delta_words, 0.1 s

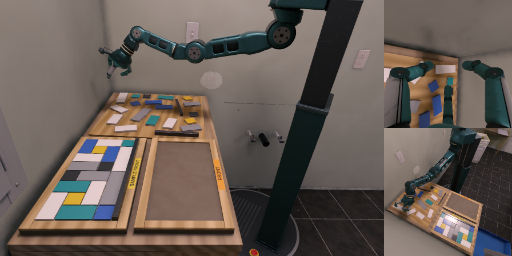R -369 346 1162, -51 69 51, 36 -36 86, 68, tips 0 -42 152, 37 21 152, -36 21 153. Base. Camera 565, 3 49 87, 100 -6 0

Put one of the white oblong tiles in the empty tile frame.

R down 22 open 1t500501500i499500500m500501500 B500500500
